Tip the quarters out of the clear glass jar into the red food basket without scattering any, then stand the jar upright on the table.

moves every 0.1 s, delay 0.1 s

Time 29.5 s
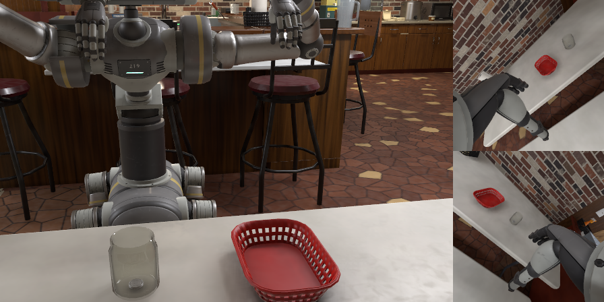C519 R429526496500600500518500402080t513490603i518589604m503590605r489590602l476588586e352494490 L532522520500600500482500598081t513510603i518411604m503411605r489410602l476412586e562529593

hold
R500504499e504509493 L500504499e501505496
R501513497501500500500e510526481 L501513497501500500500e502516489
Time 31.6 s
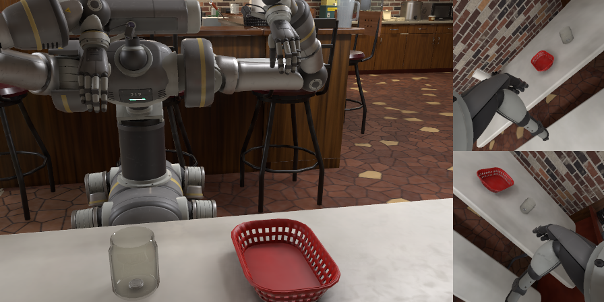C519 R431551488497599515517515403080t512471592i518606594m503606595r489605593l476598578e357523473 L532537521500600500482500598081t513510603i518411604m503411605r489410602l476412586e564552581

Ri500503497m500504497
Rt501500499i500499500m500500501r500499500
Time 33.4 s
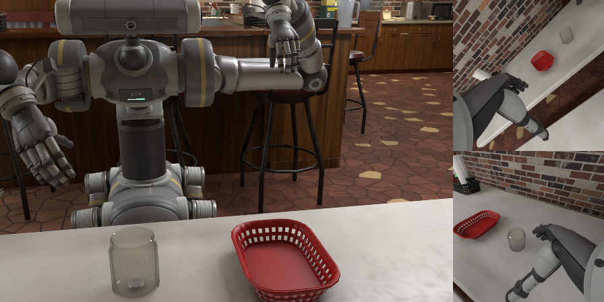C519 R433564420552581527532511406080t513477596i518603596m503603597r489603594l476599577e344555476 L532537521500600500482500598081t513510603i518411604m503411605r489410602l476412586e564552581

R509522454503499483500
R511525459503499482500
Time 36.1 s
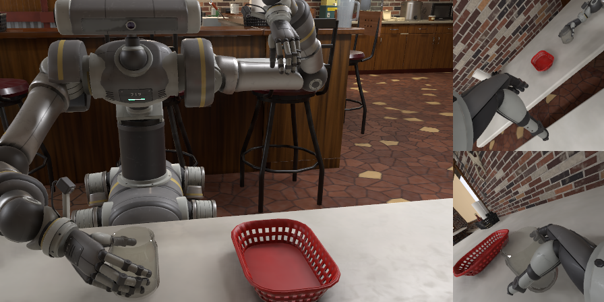C519 R464598402585539535539500408080t512486601i517593602m504593603r490594600l477588585e376586474 L532537521500600500482500598081t513510603i518411604m503411605r489410602l476412586e564552581

Rt500501500i500499500l499504498
Rt500505502i500494502m500497502r500496502l499497502
Rt500508503i500491503m500493502r500492502l499494504
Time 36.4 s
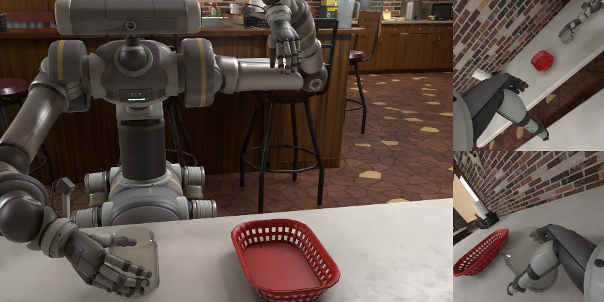C519 R464598402585539535539500408080t513486602i517593602m503594603r490594600l477588586e376586474 L532537521500600500482500598081t513510603i518411604m503411605r489410602l476412586e564552581

Rt500511503i500489503m500490502r500490502l500491505
Rt500499500i500503499m500489501r500489501l500491504
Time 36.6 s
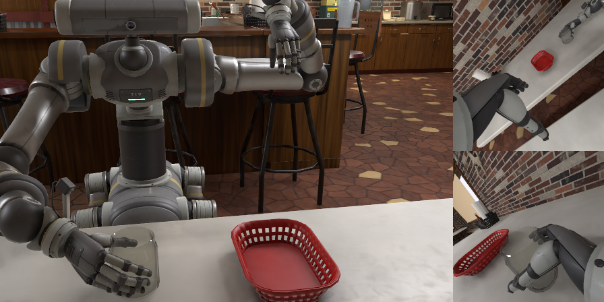C519 R464598402585539535539500408080t513488602i517590604m503592604r490592601l477586587e376586474 L532537521500600500482500598081t513510603i518411604m503411605r489410602l476412586e564552581

Rm500489500r500490500l500491503
Rm500489500r500489500l500496501
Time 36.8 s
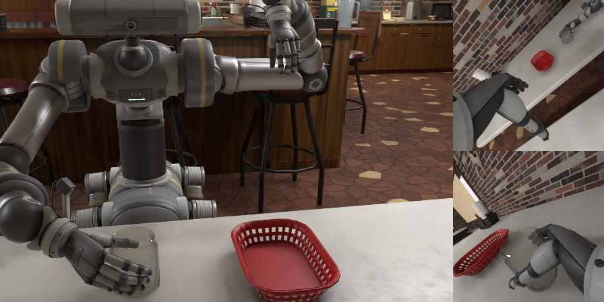C519 R464598402585539535539500408080t513492604i518586605m503585605r490585602l476581590e376586474 L532537521500600500482500598081t513510603i518411604m503411605r489410602l476412586e564552581

Rm500489500r500501500l501500500
Rt500512503i500496501m500501500l500506498
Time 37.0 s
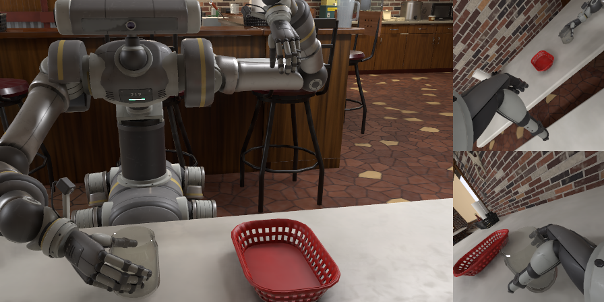C519 R464598402585539535539500408080t512487602i517591603m503577605r490578602l476575592e376586474 L532537521500600500482500598081t513510603i518411604m503411605r489410602l476412586e564552581

Rt501529505i500488503m500498500r500502500
Rt501542502i500481504m500492499r500496500
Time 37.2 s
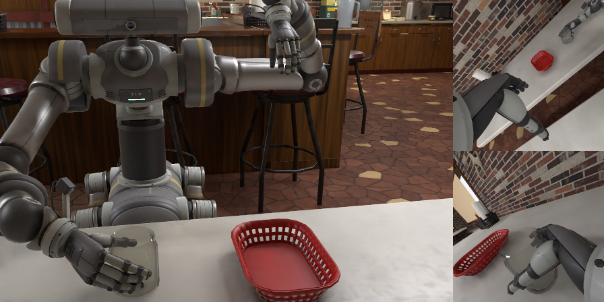C519 R464598402585539535539500408080t512487602i517591603m503576606r490579602l477576591e376586474 L532537521500600500482500598081t513510603i518411604m503411605r489410602l476412586e564552581

R500499500t501536500i500481503m500485498r500494500
R500498500t501537498i500477504m500479497r500492501l500498501
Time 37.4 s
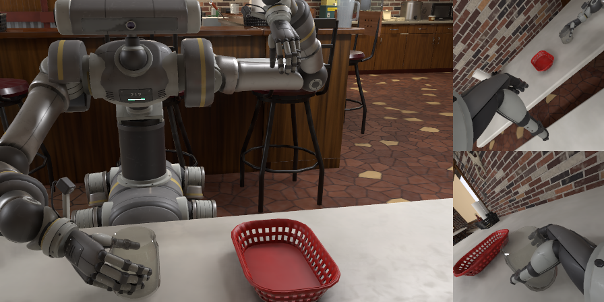C519 R464598402585539535539500408072t513499605i517586604m503579606r490581602l476580590e376586474 L532537521500600500482500598081t513510603i518411604m503411605r489410602l476412586e564552581

R501493500
R501485500m501481497
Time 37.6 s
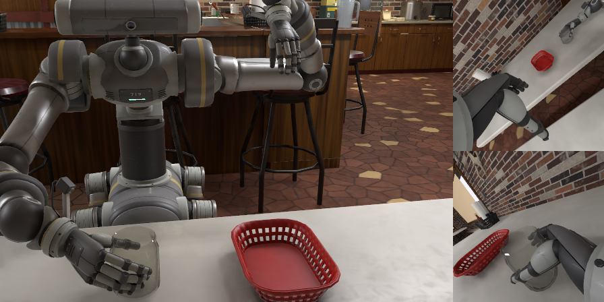C519 R464598402585539535539500408071t513498605i517585605m503578606r489580602l476580590e376586474 L532537520500600500482500598081t513510603i518411604m503411605r489410602l476412586e564552581

R502477501t501539498l500498501
R504472502
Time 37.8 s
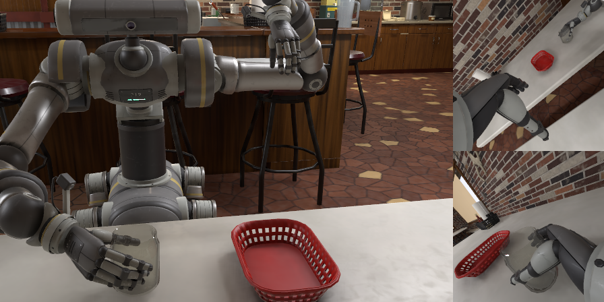C519 R464595402585539535539500408071t512497605i517586605m503577606r489579603l476579590e376585473 L532537520500600500482500598081t513510603i518411604m503411605r489410602l476412586e564552581

R506472501
R506476501i499480503m500483497r501495500l500498501
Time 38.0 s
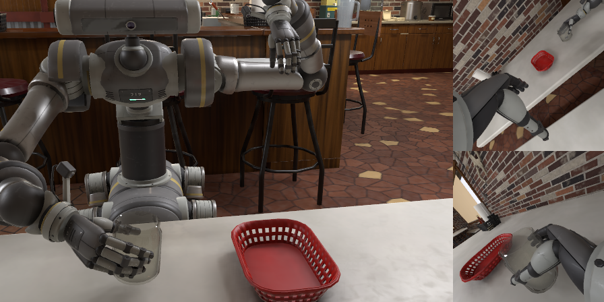C519 R465591402585539535539500408071t512497605i518584606m504577606r489579603l476578591e375583472 L532537521500600500482500598081t513510603i518411604m503411605r489410602l476412586e564552581

R505486501
R502494501
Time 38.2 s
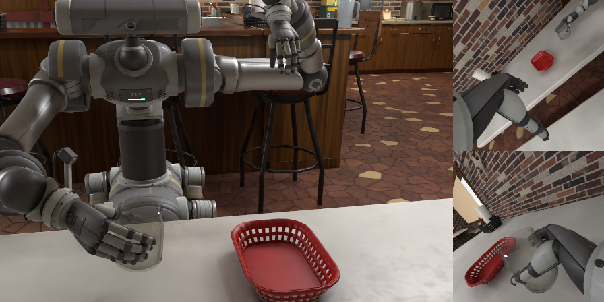C519 R466584402585539535539500408071t512497605i518585606m504577606r489579603l476577591e375580471 L532537521500600500482500598081t513510603i518411604m503411605r489410602l476412586e564552581

hold
hold
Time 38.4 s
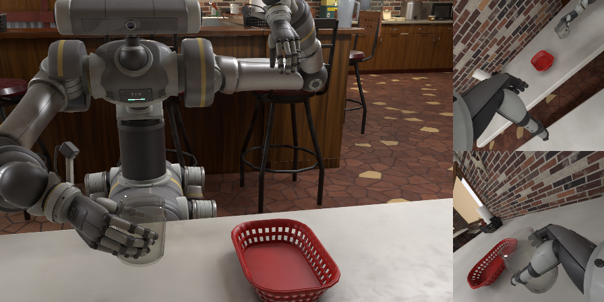C519 R467583403585539536539500408072t511497605i517586605m503577606r490579603l476576592e375580471 L532537521500600500482500598081t513510603i518411604m503411605r489410602l476412586e564552581

hold
R500499499498499501500e499495498
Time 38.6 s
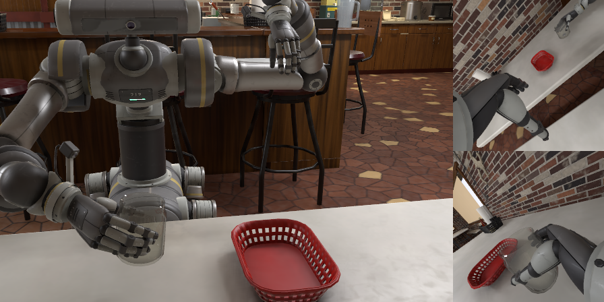C519 R467583403585539535539500408072t511497605i517586605m503577606r490579603l476576592e375580471 L532537521500600500482500598081t513510603i518411604m503411605r489410602l476412586e564552581

R501498500495499503500t503539498r500495500
R504497500491498505500
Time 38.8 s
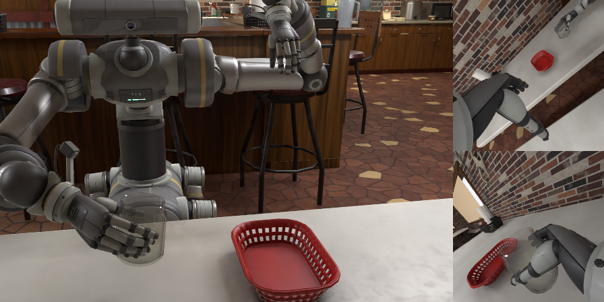C519 R467583402584541535539498408072t511497605i517586605m503577606r490579603l476576592e375579471 L532537520500600500482500598081t513510603i518411604m503411605r489410602l476412586e564552581

R507496501487497508500
R512496501485496509500
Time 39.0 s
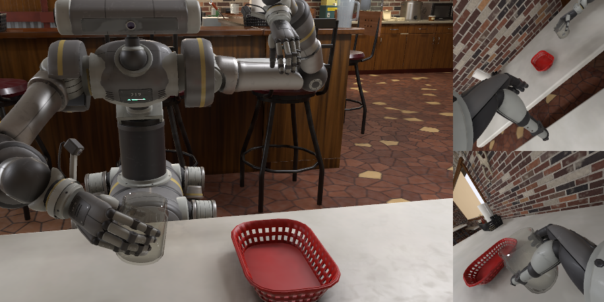C519 R468582402582547533541493409072t512497605i517585605m503577606r489578603l476576592e375578470 L532537521500600500482500598081t513510603i518411604m503411605r489410602l476412586e564552581

R516495501484496509500
R520497501484496509500 L500500500
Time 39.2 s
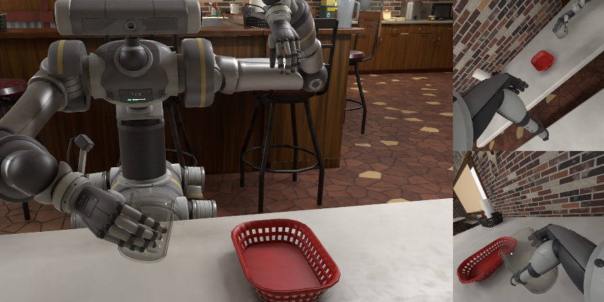C519 R471582403577556530545486412072t512497605i517585605m503577606r489578603l476575592e376576469 L532537521500600500482500598081t513510603i518411604m503411605r489410602l476412586e564552581

R522497501484496509500
R526499502484496510500
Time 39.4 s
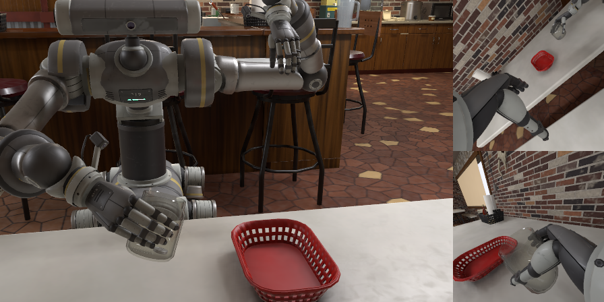C519 R474581402573563526547480414072t512497605i517585605m503577606r489578603l476575592e379574468 L532537520500600500482500598081t513510603i518411604m503411605r489410602l476412586e564552581

R528498502483496509500
R530499503483496509500
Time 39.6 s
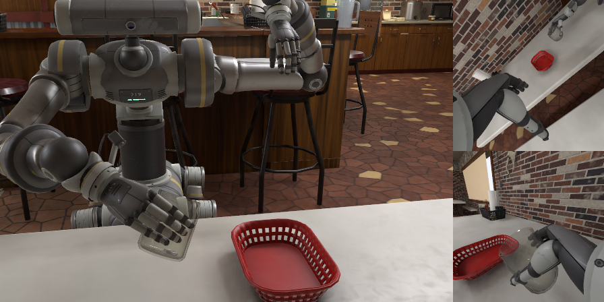C519 R479581403568571520552474419072t512496605i517585605m503577606r489578603l476575592e383571467 L532537520500600500482500598081t513510603i518411604m503411605r489410602l476412586e564552581

R531500503484496509500
R533501503484496509500e526486498
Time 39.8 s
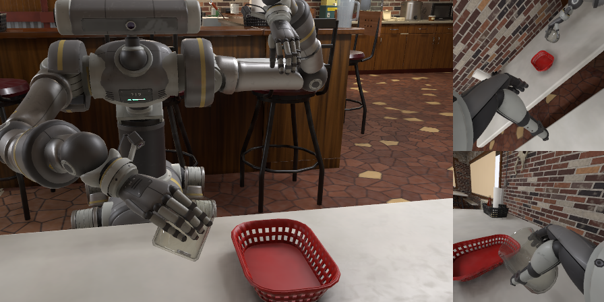C519 R487582403561579511557466425072t512496605i517585605m503576606r489578603l476575592e388570467 L532537520500600500482500598081t513510603i518411604m503411605r489410602l476412586e564552581

R533502502484496509500
R532502502484496510500
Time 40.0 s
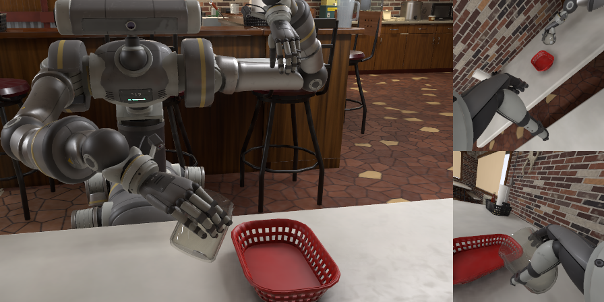C519 R494582403555583503562462432072t512496605i517585605m503576606r489578603l476575592e394567466 L532537520500600500482500598081t513510603i518411604m503411605r489410602l476412586e564552581

R531502502484496510500
R530502501483496509500
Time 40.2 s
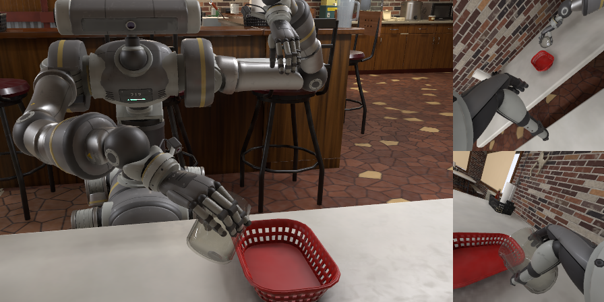C519 R499583403550586497566460437072t512496605i517585605m503576606r489578603l476575592e400564467 L532537520500600500482500598081t513510603i518411604m503411605r489410602l476412586e564552581

R529504501484496509500e529487506
R528506501484496509500e529483506
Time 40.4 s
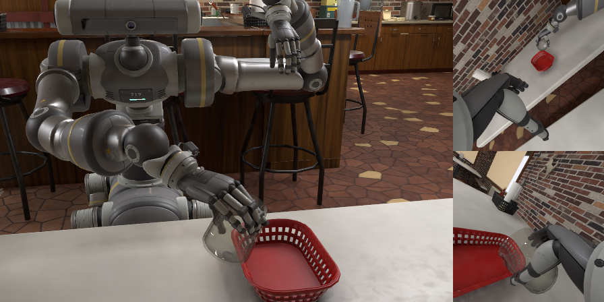C519 R507584403543589485572456446072t512496605i517585605m503576606r489578603l476575592e407562468 L532537520500600500482500598081t513510603i518411604m503411605r489410602l476412586e564552581

R526506501483496509500e528484508
R522507500483496509500e527490510
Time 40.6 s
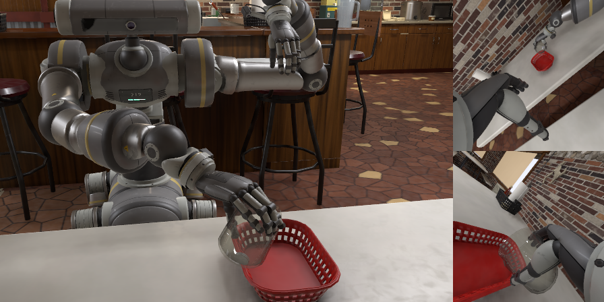C519 R513585403538590476577455454072t512496605i517585605m503576606r489578603l476575592e414559469 L532537520500600500482500598081t513510603i518411604m503411605r489410602l476412586e564552581

R519507500484496509500
R516508500485497509500
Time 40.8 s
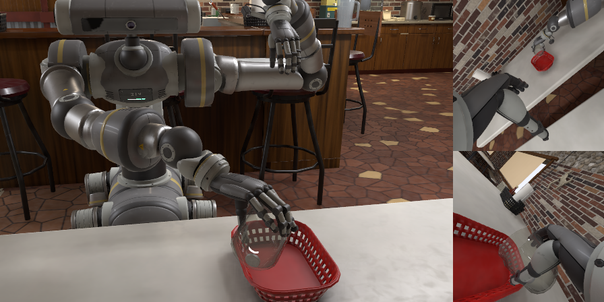C519 R517587403532588466581456462072t513496605i517585605m503576606r489578603l476575592e420556471 L532537521500600500482500598081t513510603i518411604m503411605r489410602l476412586e564552581

R514507500485497509500
R509506500485496508500t501538499i500480503r500495500
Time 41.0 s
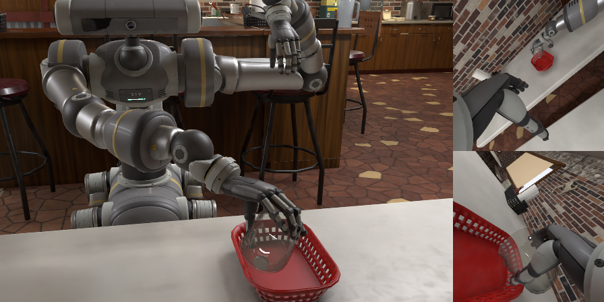C519 R520588402527586457585457469072t513496605i517585605m503576606r489578603l476575592e425556474 L532537520500600500482500598081t513510603i518411604m503411605r489410602l476412586e564552581

R506505501486496507500
R503505501488497507500
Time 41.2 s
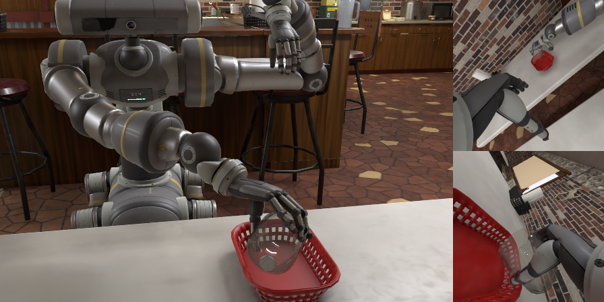C519 R522590402524582448588459476072t513496605i517585606m503576606r489578603l476575592e428556475 L532537521500600500482500598081t513510603i518411604m503411605r489410602l476412586e564552581

R503504501488497507500
R501504501488497507500
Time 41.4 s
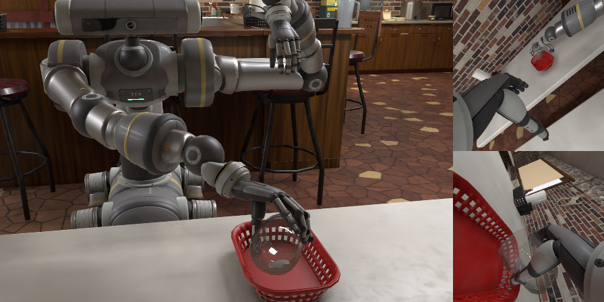C519 R522590402521579442591462481071t513496605i517584606m503576606r489578603l476575592e428557476 L532537520500600500482500598081t513510603i518411604m503411605r489410602l476412586e564552581

R501504501489497506500
R502503501489497506500
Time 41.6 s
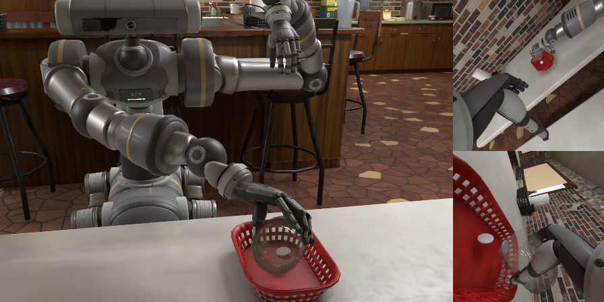C519 R523591402518574435593465487071t513496605i517584606m503576606r489578603l476575592e429557476 L532537520500600500482500598081t513510603i518411604m503411605r489410602l476412586e564552581

R502503502488497507500
R502503503488498507500
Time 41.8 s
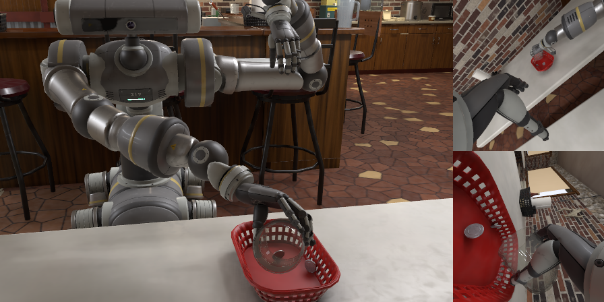C519 R523592402517569430595469492071t513496605i517584606m503576606r489578603l476575592e429557476 L532537520500600500482500598081t513510603i518411604m503411605r489410602l476412586e564552581

R501503502489498506500
R502502502491498505500
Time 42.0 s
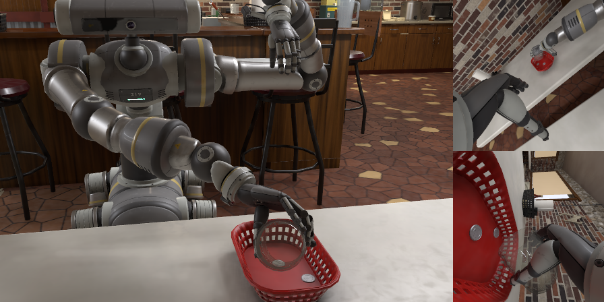C519 R523592402514563424596473496071t513496605i517584606m503576606r489578603l476575592e428558476 L532537520500600500482500598081t513510603i518411604m503411605r489410602l476412586e564552581

R501501501493498504500
Rt500538499m500484498r501494500
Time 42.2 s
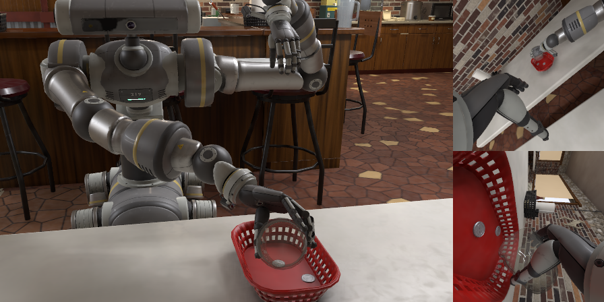C519 R524593403513559420597477499071t513496605i517584606m503576606r489578603l476575592e428559476 L532537520500600500482500598081t513510603i518411604m503411605r489410602l476412586e564552581

R500500500
hold
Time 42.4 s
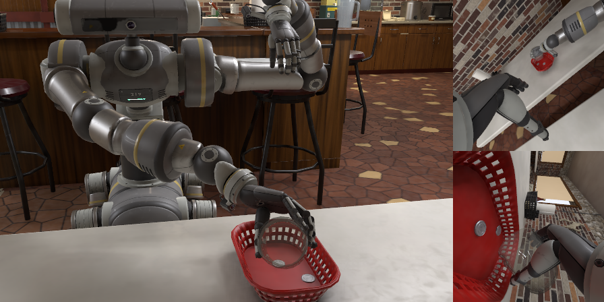C519 R524593403513558419597478500071t512496605i517584606m503576606r489578603l476575592e428559476 L532537520500600500482500598081t513510603i518411604m503411605r489410602l476412586e564552581

hold
R499499500503501498500
R499498499507502496500
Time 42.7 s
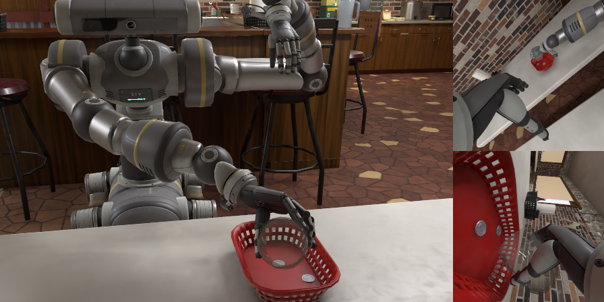C519 R524593403513558420597477500071t512496605i517584606m503576606r489578603l476575592e429559476 L532537520500600500482500598081t513510603i518411604m503411605r489410602l476412586e564552581

R498496498511503494500
R498495498514503492500
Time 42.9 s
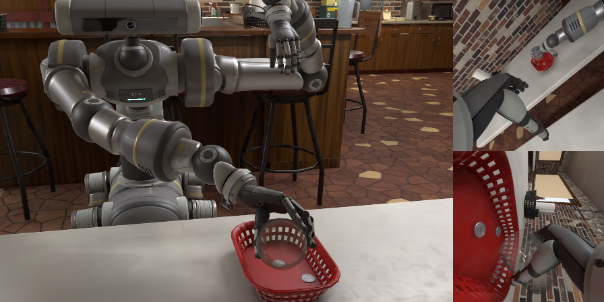C519 R523593402514561422597475497071t512496605i517584606m503576606r489578603l476575592e429559476 L532537520500600500482500598081t513510603i518411604m503411605r489410602l476412586e564552581

R497495498515504491500
R497495498515504491500
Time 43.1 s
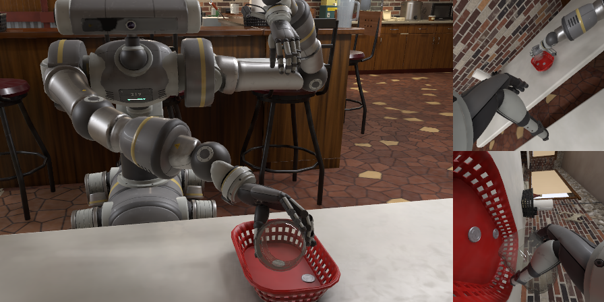C519 R523592402516568429595470492071t512496605i517584606m503576606r489578603l476575592e429558476 L532537521500600500482500598081t513510603i518411604m503411605r489410602l476412586e564552581

R498494499515503491500
R497493499516504491500t499538499i500482503m501484498
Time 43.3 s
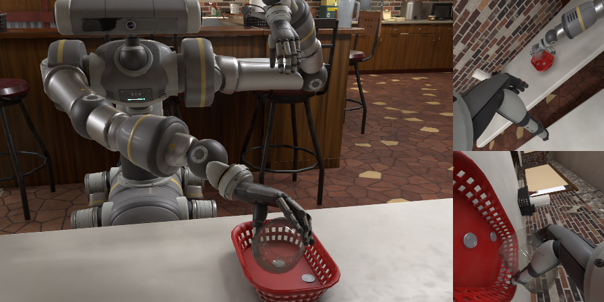C519 R523591402519575436592465486071t512496605i517584606m503576606r489578603l476575592e428557476 L532537520500600500482500598081t513510603i518411604m503411605r489410602l476412586e564552581

R495493499516504492500
R493493499515504492500
